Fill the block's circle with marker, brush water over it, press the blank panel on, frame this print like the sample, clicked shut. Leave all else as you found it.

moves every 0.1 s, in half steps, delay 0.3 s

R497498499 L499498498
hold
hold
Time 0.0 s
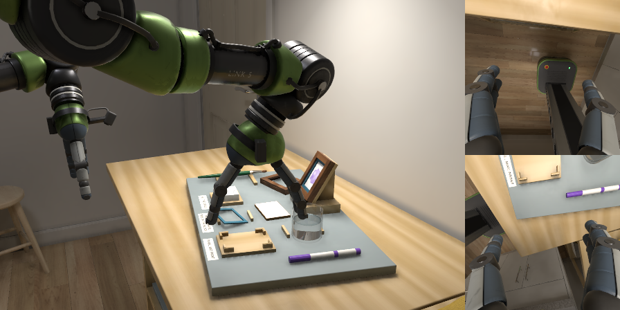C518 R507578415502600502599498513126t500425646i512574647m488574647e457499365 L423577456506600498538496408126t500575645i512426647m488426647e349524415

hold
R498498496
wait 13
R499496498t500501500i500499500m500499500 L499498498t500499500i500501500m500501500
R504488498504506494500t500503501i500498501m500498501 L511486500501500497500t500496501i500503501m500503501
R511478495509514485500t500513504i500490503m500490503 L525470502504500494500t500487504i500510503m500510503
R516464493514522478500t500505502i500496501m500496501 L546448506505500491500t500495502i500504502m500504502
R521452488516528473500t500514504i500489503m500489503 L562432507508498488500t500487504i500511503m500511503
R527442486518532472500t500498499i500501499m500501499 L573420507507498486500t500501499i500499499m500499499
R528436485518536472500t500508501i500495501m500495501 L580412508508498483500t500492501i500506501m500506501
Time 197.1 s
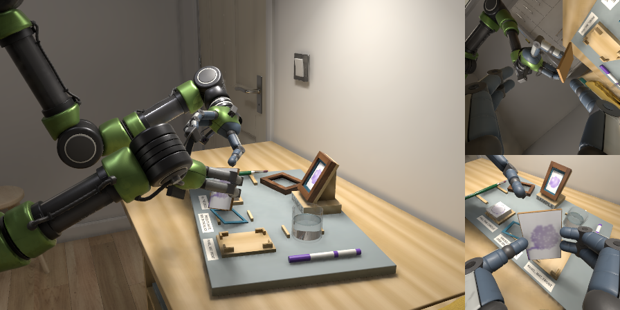C518 R493582453563553557574483435045t500471629i512532632m488532632e393577382 L487566474480521404576565499090t500554645i512447647m488447647e407571502

R512516492485528540500
R512516492487528539500
R513516494487530539500
R513514494487530539500
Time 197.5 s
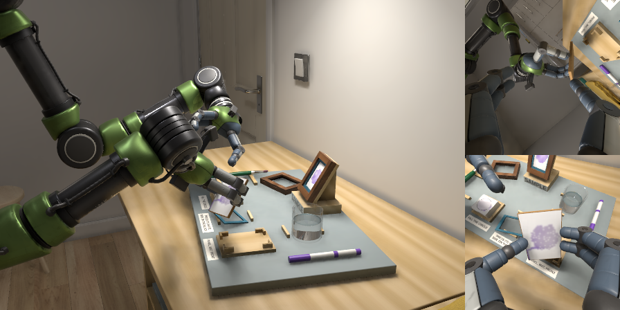C518 R495585451557571542565492424045t500471629i512532632m488532632e399577385 L487566474480521404576565499090t500554645i512447647m488447647e407571502

R515514493485528540500
R515514493485528540500
R515516493485528540500
R515516493485528540500
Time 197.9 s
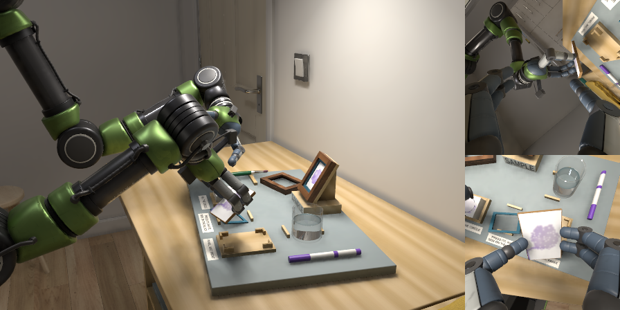C518 R497588450546585527552499415045t500471629i512532632m488532632e407576388 L487566474480521404576565499090t500554645i512447647m488447647e407571502

R514516492485528540500
R514516492487530539500 L497498499
R514518492487530539500
R514522492487528539500
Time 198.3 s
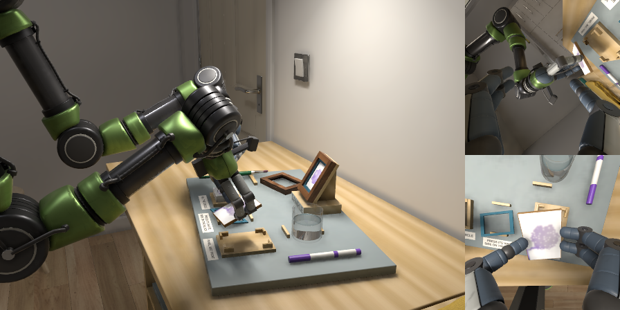C518 R500592449528595514538502408045t500471629i512532632m488532632e417574392 L487566474480521404576565499090t500554645i512447647m488447647e407571502

R512530492488524532500
R508542494491516524500
R505540496
R499528498498504505500
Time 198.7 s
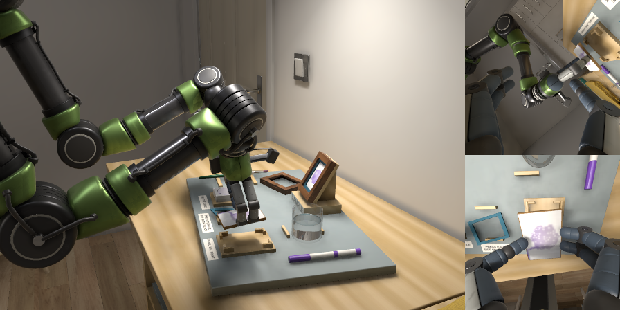C518 R502595447508600503522502402045t500471629i512532632m488532632e426571396 L487566474480521404576565499090t500554645i512447647m488447647e407571502

hold
hold
hold
hold
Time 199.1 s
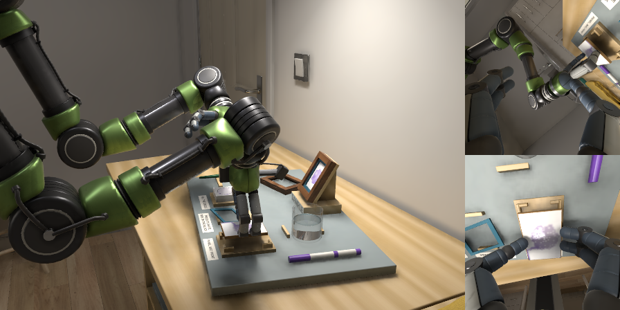C518 R503601447500600500516500401045t500471629i512532632m488532632e429570397 L487566474480521404576565499090t500554645i512447647m488447647e407571502

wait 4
R500510500499500498500
R503520501497500497500
R503524503
R503522501
R500516500
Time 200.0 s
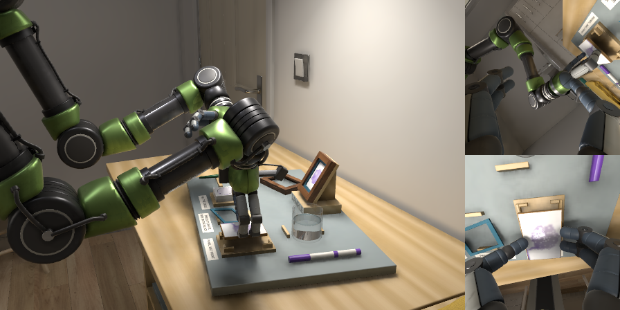C518 R503601447500600500516500401045t500471629i512532632m488532632e429570397 L487566474480521404576565499090t500554645i512447647m488447647e407571502

R499514498t500510496m500491497
R499514498
R499516498
R497514499
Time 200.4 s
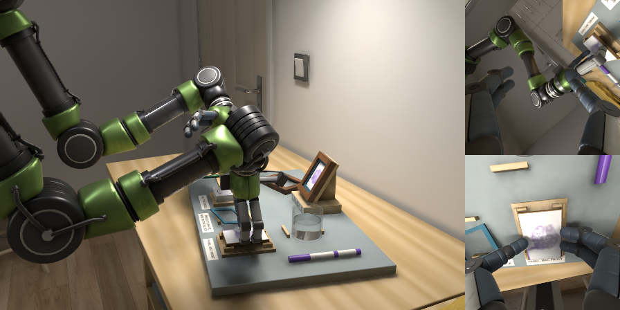C518 R503605447501600498516498401045t500471629i512532632m488532632e428570397 L487566474480521404576565499090t500554645i512447647m488447647e407571502

hold
hold
hold
hold
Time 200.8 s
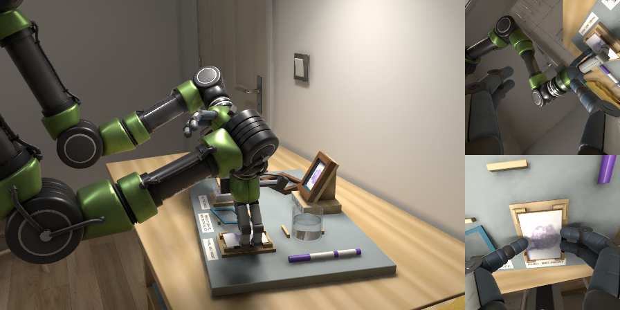C518 R503607447502600499516498401045t500471629i512533631m488533632e428570397 L487566474480521404576565499090t500554645i512447647m488447647e407571502

Rt500505499i500496499m500495499 L500504500508502499500t500491500i500507500m500507500
Rt500500499i500499500m500499500 L503510503516502497500t500487495i500511497m500511497
Rt500498500i500502502m500502502 L508516503529504496500t500487494i500511496m500511496
Rt500497500i500503504m500503504 L509520505537504494500t500490491i500512489m500512489
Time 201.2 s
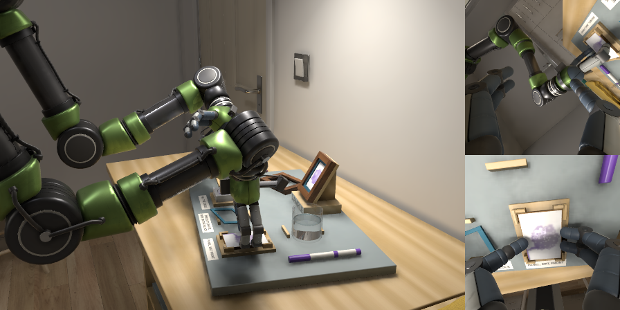C518 R503607447502600499516498401045t500471629i512533631m488533631e428570397 L487566474480521404576565499090t500554645i512447647m488447647e407571502

Rt500496502i500504506m500504506 L511524504542506492500i500506493m500506493
R497500499 L511524504545506493500t500496493i500504493m500504493
R497496499 L511526504547508492500t500499499i500499500m500499500
R497492499t500498502m500501502 L510526502547508492500t500495498i500504499m500504499
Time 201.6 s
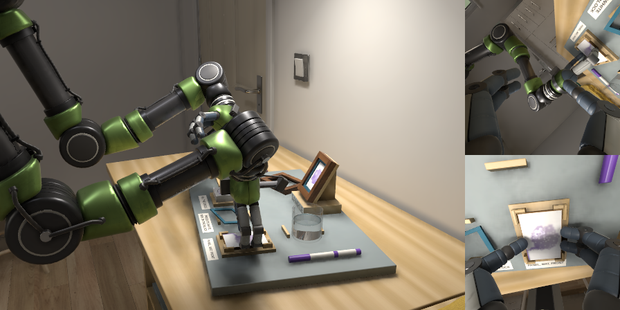C518 R503607447501600498516498401047t500470628i512534633m488534633e428570397 L488569475479533408577563505063t500540640i512460642m488460642e409570502

R497474499t500499501i500501501 L510526502547508492500t500498500i500502500m500502500
R500452496502500499500m500501501 L510526502545506493500t500494498i500505498m500505498
R514428483506506493500t500498502i500498497m500499498 L510528502545506493500t500491497i500507498m500507498
R528418465509514485500m500498497 L510528502545506493500t500490496i500508498m500508498
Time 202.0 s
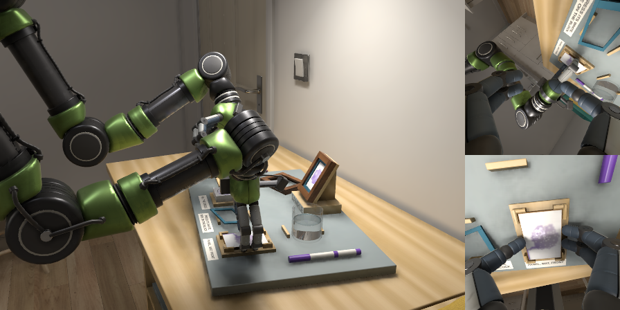C518 R503607447501600498516498401053t500467630i512537637m488536637e428570397 L490574476478556420580557517055t500536635i512464637m488464637e412569500

R545422445513524479500m500498497 L510528502547506492500t500503500i500498500m500498500
R557430433515530474500 L510528502547506492500t500509501i500495499m500495499
R564438423517534470500 L510528502547506492500m500494499
R566440422518534468500 L510528502545508493500
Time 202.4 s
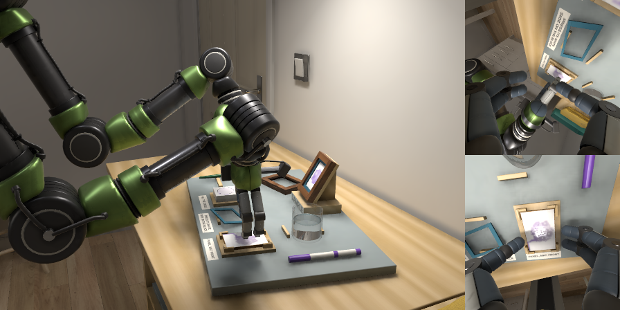C518 R505598445504600500514500401054t500465632i512535635m488536636e429570397 L492579477478575438583548528039t500527632i512471635m488471635e414569497

R566442422518534468500 L510528502545508493500
R566442422518534468500 L510530502545508493500
R567444424517534468500 L510532502545506493500
R563446426517534468500 L507534501542506492500
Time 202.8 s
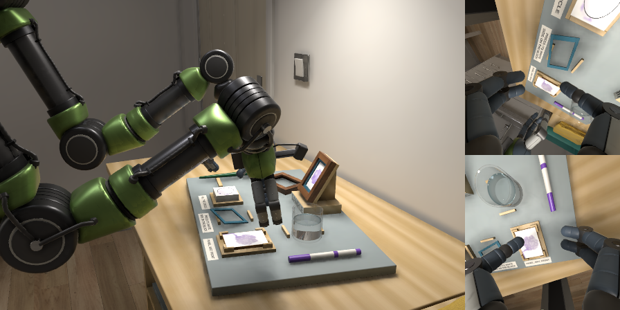C518 R516587434520598507497508400054t500464633i512535635m488535635e428571392 L494584478479589460586536536052t500535633i512466634m488466634e415569493

R555452436514530472500 L503540501532504494500
R541462451512524477500 L497542499522504495500
R524476470 L496534500
R511488486
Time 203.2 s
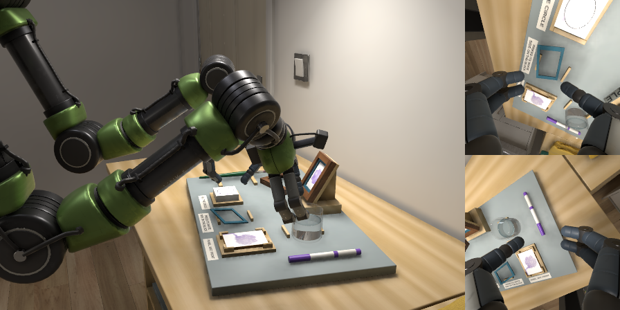C518 R527578422539592511480520404054t500464633i512535635m488535635e427571388 L496589479482597484589523540053t500536633i512466634m488466634e414569488

hold
L498500501500500500500
hold
hold
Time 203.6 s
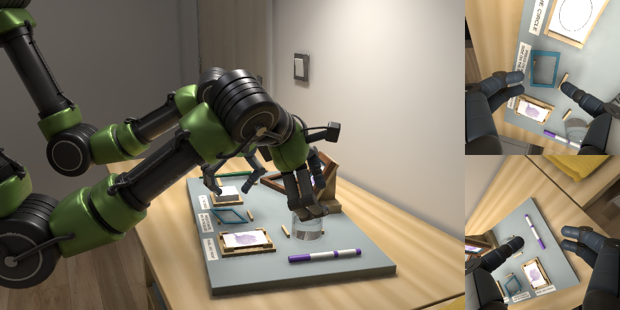C518 R533573415548587512473527408054t500464633i512535635m488535635e426572386 L496595479483598494590518540053t500536633i512466634m488466634e411570487

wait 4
L494520501
L487542501497498499500
L484562503
L484564503
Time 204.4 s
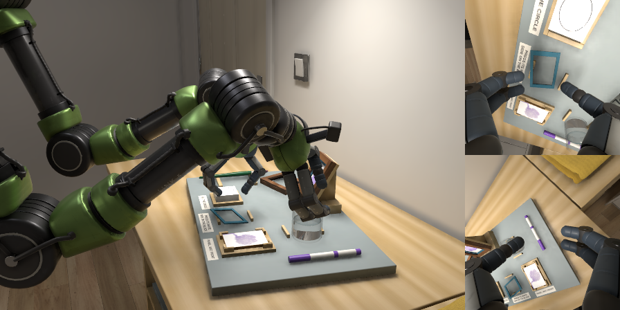C518 R533573415549587511473527408054t500464633i512535635m488535635e426572386 L496595479483598494590518540053t500536633i512466634m488466634e410570487

L487552501
L489540500
hold
hold
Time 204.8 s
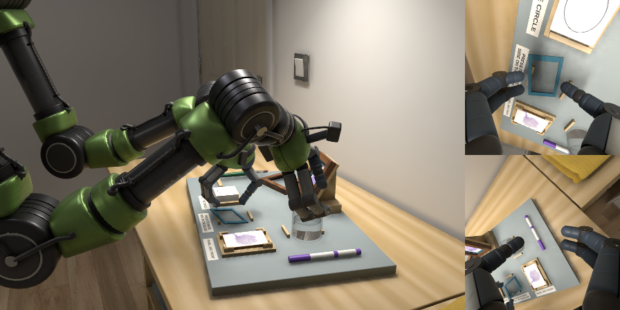C518 R533573415549587511473527408054t500464633i512535635m488535635e426572386 L495603480484598493590518540053t500536633i512466634m488466634e406572488

L497504499
hold
hold
L497504499t500496497i500504496m500504496
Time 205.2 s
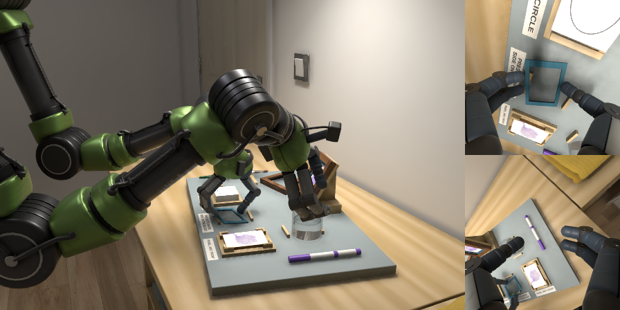C518 R533573415549587511473527408054t500464633i512535635m488535635e426572386 L494608480484598493590518541052t500535632i512466634m488466634e404573488

L496506500t500495497
Li500504497m500504497
L496502500t500496499i500499500m500499500
Lt500495500
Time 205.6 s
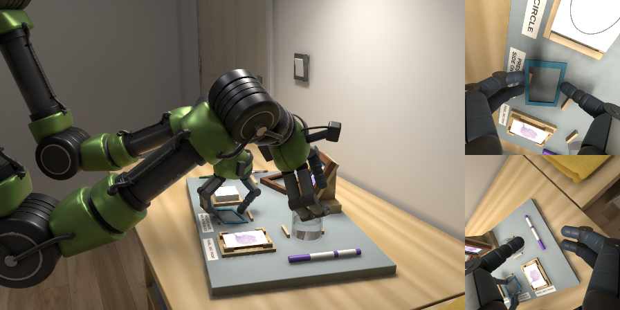C518 R533573415549587511473527408054t500464633i512535635m488535635e426572386 L494608480484599493590517541051t500534632i512467634m488467633e404573488

Lt500499500m500501500
Lt500498499i500504499m500505498
Lt500495497i500507498m500508497
L498500501t500492497i500508498m500509497
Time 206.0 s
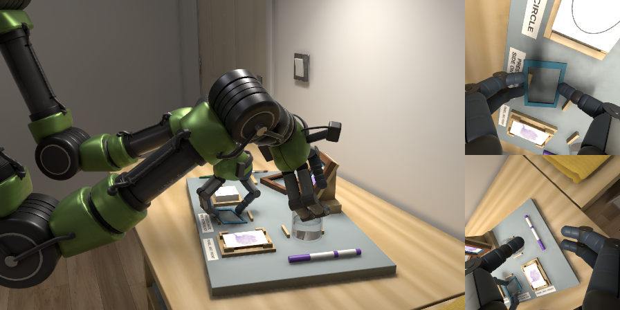C518 R533573415549587511473527408054t500464633i512535635m488535635e426572386 L493609479484598493590517540045t500530629i512468631m488468631e404573488

hold
L498498501
hold
hold
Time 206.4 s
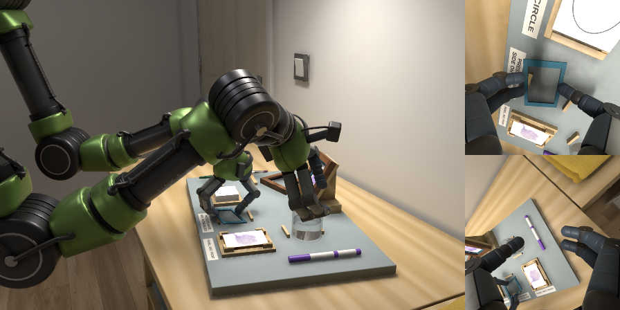C518 R533573415549587511473527408054t500464633i512535635m488535635e426572386 L493609479484598493590518540045t500530629i512468631m488468631e404573488

L501484502
L503468501
L505448496495492498500
L504440489488484497500
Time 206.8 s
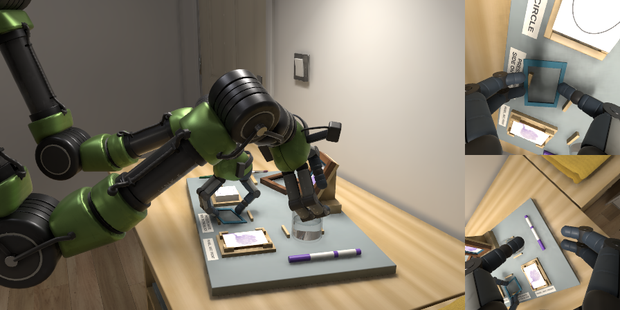C518 R533573415549587511473527408054t500464633i512535635m488535635e426572386 L493609479484598493590518541045t500530629i512468631m488468631e404573488

L505450482480472496500
L507470477475466494500
L508486474473460494500
L509494472471460493500
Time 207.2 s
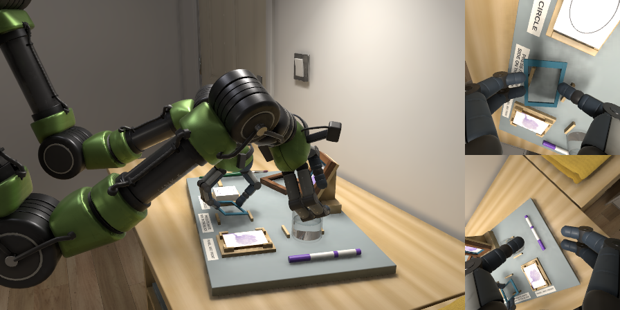C518 R533573415549587511473527408054t500464633i512535635m488535635e426572386 L494602479485598490588518543045t500530629i512468631m488468631e406572488

L510494474471458493500
L510494474469458494500
L511492475470458496500
L511492475470458496500
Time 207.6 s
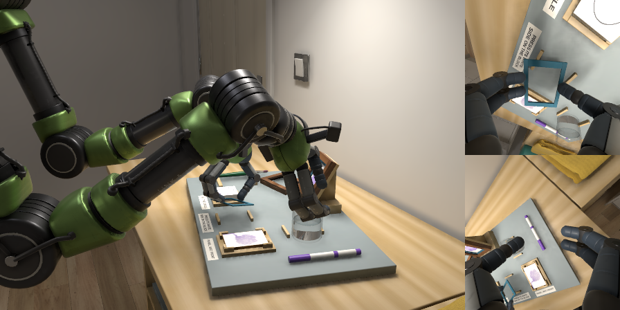C518 R533573415549587511473527408054t500464633i512535635m488535635e426572386 L496599475492596474579523557045t500530629i512468631m488468631e406572489

L513492475471458498500
L511492475471458498500
L511492475471458498500
L512492477471458498500
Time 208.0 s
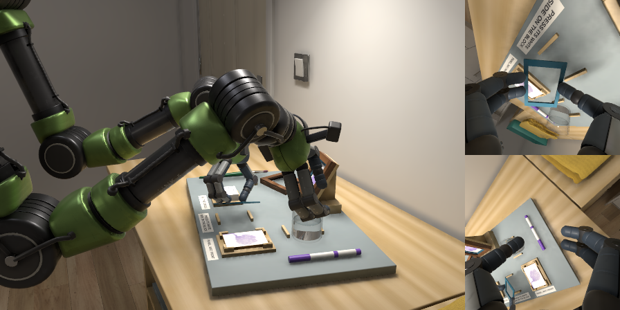C518 R533573415549587511473527408054t500464633i512535635m488535635e426572386 L498598470502590457564532570045t500530629i512468631m488468631e405572489

L513490479471458498500
L515488480471458500500
L513488481471458500500
L513490481470458502500
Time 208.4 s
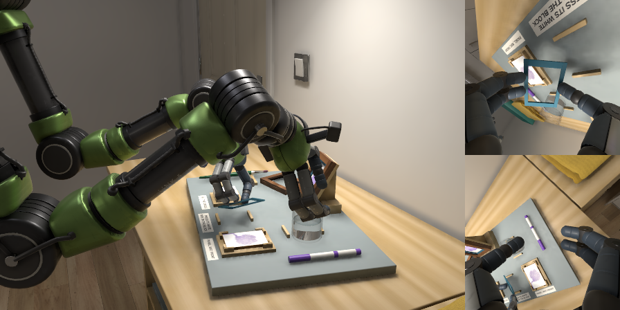C518 R533573415549587511473527408054t500464633i512535635m488535635e426572386 L501596465515582445547543577045t500530629i512468631m488468631e403573490

L514490483470458502500
L514490483470458502500
L513488485471458504500
L513488485471458504500
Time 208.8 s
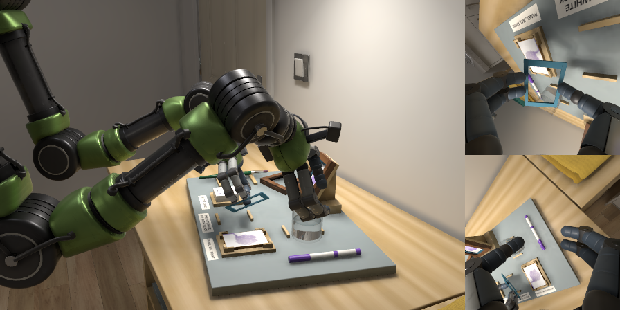C518 R533573415549587511473527408054t500464633i512535635m488535635e426572386 L504594462529572438528556578045t500530629i512468631m488468631e401574490

L514488487472458506500
L514490487472458506500
L515490489470458507500
L513490490470458507500
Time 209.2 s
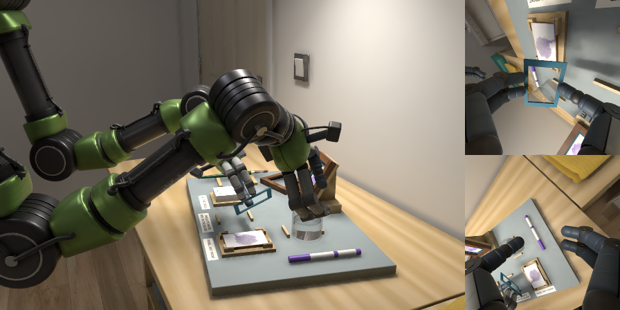C518 R533573415549587511473527408054t500464633i512535635m488535635e426572386 L507593459543563435509569572045t500530629i512468631m488468631e399574490

L513490490471458509500
L512492492473460508500
L512492492472460510500
L511494495472458510500
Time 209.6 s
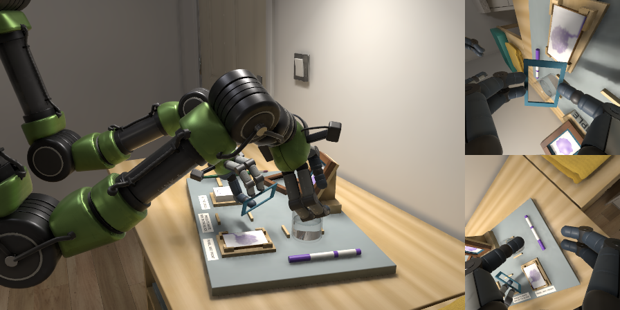C518 R533573415549587511473527408054t500464633i512535635m488535635e426572386 L510591457557554438490580560045t500530629i512468631m488468631e398574490

L511492495472458510500
L511494495473458512500
L509494496473460512500
L509496496473460514500
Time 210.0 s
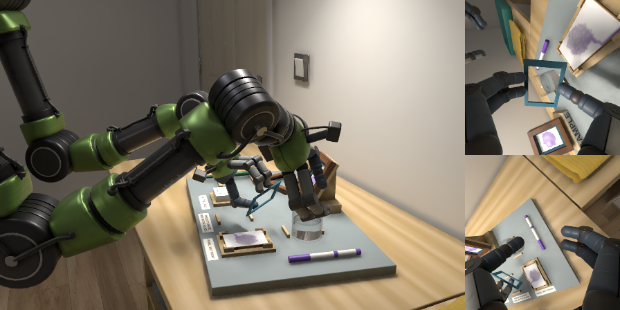C518 R533573415549587511473527408054t500464633i512535635m488535635e426572386 L512590456568548444474587542045t500530629i512468631m488468631e397574490

L508496499473458514500
L508496499473458514500
L506498499474458516500
L505498498474460516500
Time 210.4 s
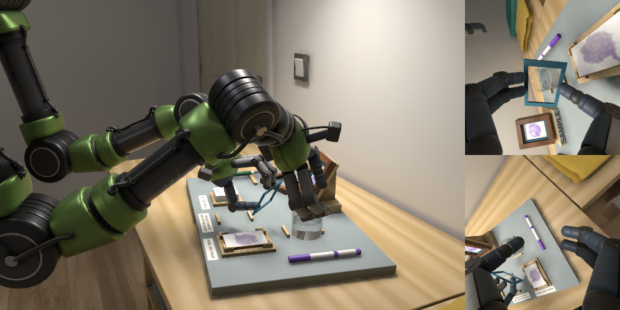C518 R533573415549587511473527408054t500464633i512535635m488535635e426572386 L514589456576545454460589521045t500530629i512468631m488468631e397574489

L504500498474460516500
L502500499475460518500
L502502499475460518500
L500502500476460520500
